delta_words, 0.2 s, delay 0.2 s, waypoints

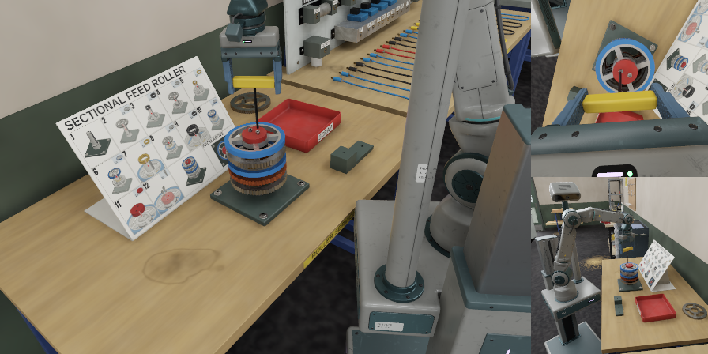R -51 389 850, 0 100 -1, -99 1 16, 89. Base. Camera 682, -4 59 80, 100 7 0

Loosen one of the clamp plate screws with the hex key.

R tipaway 1 cw 51 close 10 B500500500
